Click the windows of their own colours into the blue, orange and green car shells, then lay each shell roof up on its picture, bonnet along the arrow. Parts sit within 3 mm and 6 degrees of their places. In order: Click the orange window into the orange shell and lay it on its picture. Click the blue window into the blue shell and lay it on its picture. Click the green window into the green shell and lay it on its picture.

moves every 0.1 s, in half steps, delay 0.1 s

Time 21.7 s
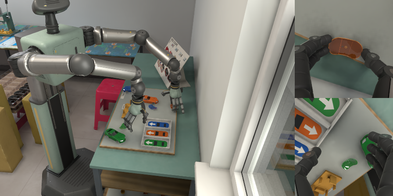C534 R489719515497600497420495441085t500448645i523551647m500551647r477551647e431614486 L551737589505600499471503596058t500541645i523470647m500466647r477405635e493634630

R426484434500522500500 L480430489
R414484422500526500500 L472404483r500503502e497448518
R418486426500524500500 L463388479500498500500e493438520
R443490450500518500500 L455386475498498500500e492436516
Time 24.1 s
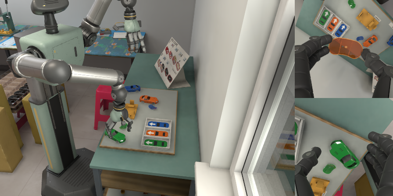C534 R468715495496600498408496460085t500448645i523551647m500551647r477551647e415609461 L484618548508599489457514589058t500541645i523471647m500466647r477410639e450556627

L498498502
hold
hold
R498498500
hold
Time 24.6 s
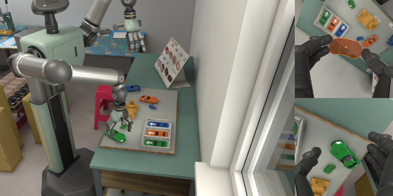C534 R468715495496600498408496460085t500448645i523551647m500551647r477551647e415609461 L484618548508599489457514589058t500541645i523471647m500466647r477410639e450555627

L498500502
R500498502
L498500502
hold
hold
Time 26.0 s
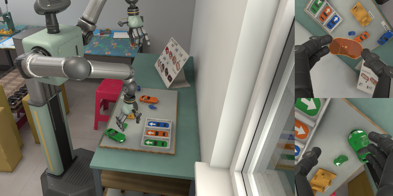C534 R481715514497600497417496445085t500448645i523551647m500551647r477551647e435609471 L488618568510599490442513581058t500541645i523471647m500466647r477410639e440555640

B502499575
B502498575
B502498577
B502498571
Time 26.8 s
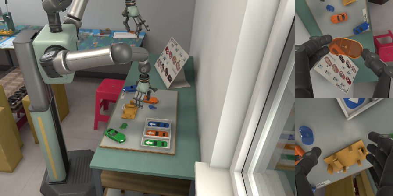C534 R498715568498600496448496415085t500448645i523551647m500551647r477551647e474609510 L481618620513599495414514548058t500541645i523471647m500466647r477410639e408555665

B501499531
B501499521
hold
hold
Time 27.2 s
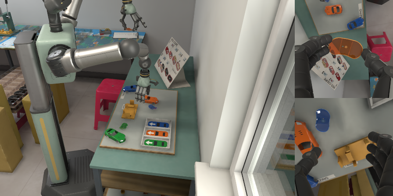C534 R499715581499600496457496410085t500448645i523551647m500551647r477551647e481609521 L477618632513599496409514539058t500541645i523471647m500466647r477410639e399555669

hold
hold
hold
hold
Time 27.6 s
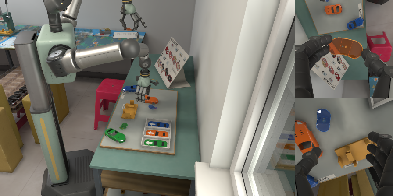C534 R499715581499600496457496410085t500448645i523551647m500551647r477551647e481609521 L477618631513599497409514539058t500541645i523471647m500466647r477410639e399555669

R500500510500498500500
R501502524500494500500
R504508558500486500500
R505516590500478500500
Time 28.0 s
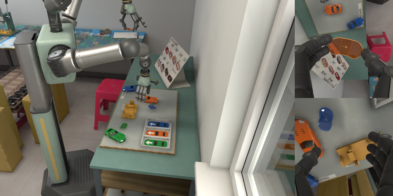C534 R499715584499600496459496409085t500448645i523551647m500551647r477551647e481610523 L477618631513599497409514539058t500541645i523471647m500466647r477410639e399555669

R507522606500476500500
R509524602500478500500
R506518568502486500500
R501508534502492500500
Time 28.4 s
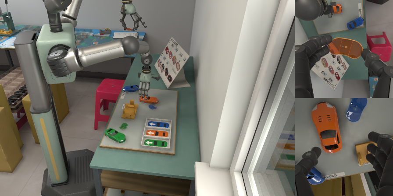C534 R502720605499600495474495404085t500448645i523551647m500551647r477551647e479615545 L477618632513599497409514539058t500541645i523471647m500466647r477410639e399555669

R500502508
R498498500
hold
R498498498
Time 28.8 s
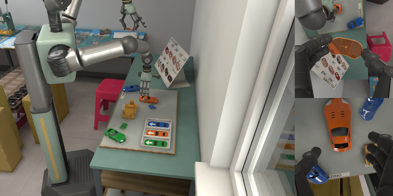C534 R502721610499600496478496403085t500448645i523551647m500551647r477551647e478617550 L477618632513599497409514539058t500541645i523471647m500466647r477410639e399555669

R498500498t500502500i500498500m500498500r500498500
R498508500t500505500i500495500m500495500r500495500
R496518500i500495500m500495500r500495500
R494530502t500504500i500495500m500495500r500495500
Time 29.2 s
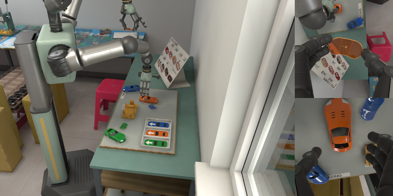C534 R502722610499600496478496403082t500449645i523549647m500549647r477549647e478617550 L477618632513599497409514539058t500541645i523471647m500466647r477410639e399555669

R492542502i500495500m500495500r500495500
R494546502500498498500t500502500i500495500m500495500r500495500
R494542502t500503500i500495500m500495500r500495500
R496534500t500503500i500495500m500495500r500495500
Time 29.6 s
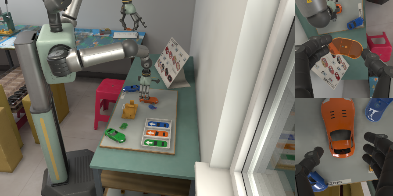C534 R501731610499600496478496403073t500452645i523543647m500543647r477543647e478623552 L477618632513599497409514539058t500541645i523471647m500466647r477410639e399555669

R498528498t500504500i500495500m500495500r500495500
R498516498t500505500i500495500m500495500r500495500
R498508498t500505500i500495500m500495500r500495500
R498504498t500505500i500495500m500495500r500495500
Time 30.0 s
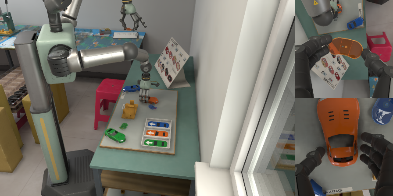C534 R501737611499600496478496402064t500456645i523537647m500537647r477537647e478627554 L477618632513599497409514539058t500541645i523471647m500466647r477410639e399555669

Rt500505500i500495500m500495500r500495500
Rt500505500i500495500m500495500r500495500
Rt500499500i500495500m500501500r500499500
Rt500501500i500499500m500499500
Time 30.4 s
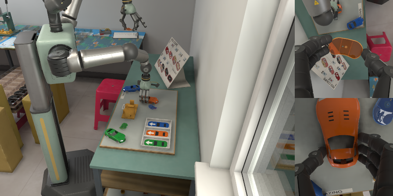C534 R501738611499600496478496402056t500459645i523532647m500533647r477533647e478628554 L477618632513599497409514539058t500541645i523471647m500466647r477410639e399555669

Rt500515498i500494499m500493499r500493499
Rt500529493i500488497m500486497r500487497
Rt500537488i500483495m500481495r500481495
Rt500534489i500482495
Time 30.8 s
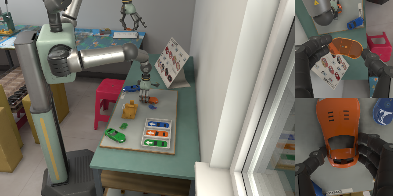C534 R501738611499600496478496402053t500462645i523531647m500533647r477532647e478628554 L477618632513599497409514539058t500541645i523471647m500466647r477410639e399555669

Rt500535489i500481495m500479495r500480495
hold
hold
hold
R496498500
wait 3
R498490498
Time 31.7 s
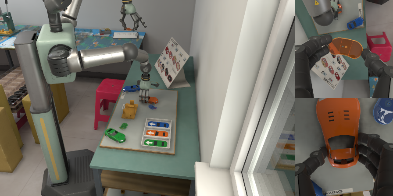C534 R501738611499600496478496402052t500462644i523531646m500532646r477532646e477628554 L477618632513599497409514539058t500541645i523471647m500466647r477410639e399555669

R498480498502502500500
R498456500504502500500
R496432502508506500500
R496410508524518503500
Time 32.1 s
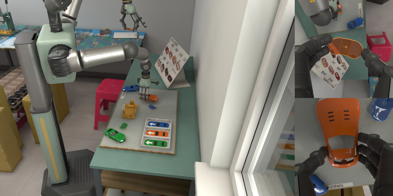C534 R501731611499600498477498403052t500462644i523531646m500532646r477532646e478625552 L477618632513599496409514539058t500541645i523471647m500466647r477410639e399555669

R492404516540530505500e523466391
R491416522554540510500e522494367
R489438526564546514500e516534354
R487448526565546520500e506560356
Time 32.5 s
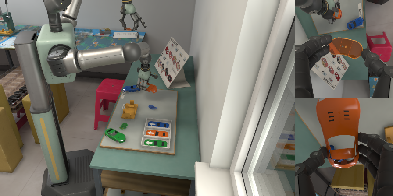C534 R499713617498595531453526416052t500462644i523531646m500532646r477532646e482618530 L476618632513599496409514539058t500541645i523471647m500466647r477410639e399555669

R487448526567544524500e492570370
R487446524569540530500
R485442522569536534500
R486440516567530538500 L496498498
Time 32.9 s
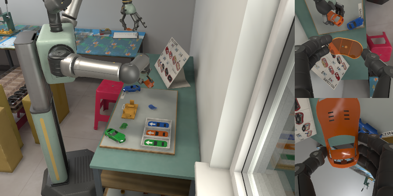C534 R497700623499568573424547455052t500462644i523531646m500532646r477532646e481632501 L477618632513599497409514539058t500541645i523471647m500466647r477410639e399555669

R488436512569526542500 L498498494
R488434508569520544500 L500498494
R486432502571514548500 L500496492
R484430496571506550500e461584479 L500496484
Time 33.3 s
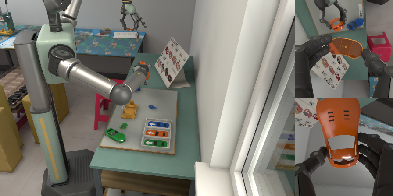C534 R494684626500523597406532492052t500462644i523531646m500532646r477532646e472651485 L477618630513599497409514539058t500541645i523471647m500466647r477410639e399555668

R484432492569500548500 L503494476
R484432486571494548500 L505492470
R483432482571488548500 L505492466
R483434476569480546500 L507494462
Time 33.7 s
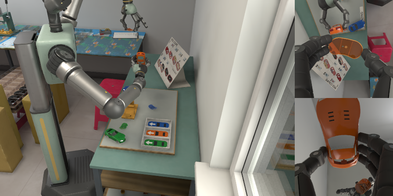C534 R491667623499472596400497498052t500462644i523531646m500532646r477532646e464669482 L478617625513599497409513539058t500541645i523471647m500466647r477410639e401555664

R483436472569474544500 L509494458
R483440466569468540500 L509498452e513494456
R481442461569464536500 L509500450e507490452
R481446457569460530500 L507500452e513496458
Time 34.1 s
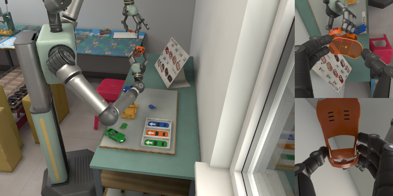C534 R489652615497429570409473470052t500462644i523531646m500532646r477532646e455688492 L481616615513599497409513539058t500541645i523471647m500466647r477410639e404554657

R481450455569456526500 L507502456
R481456455567452520500 L507508464
R483462458564452514500 L505512470
R483470462556458510500 L503514472
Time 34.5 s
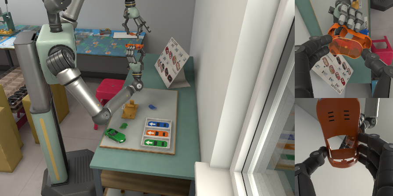C534 R485641603495404526430485430052t500462644i523531646m500532646r477532646e440705514 L483617605513599497409513539058t500541645i523471647m500466647r477410639e407554649

R485478468546466507500 L503512474
R491486480528478505500 L501506482
R494492490514490500500 L500504488
L500502492
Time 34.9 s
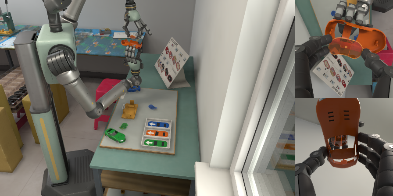C534 R483637596497400498448504415052t500462644i523531646m500532646r477532646e426711535 L484620601513599497409513539058t500541645i523471647m500466647r477410639e411555647

R498500500502500500500 L500502494
hold
hold
R496496500
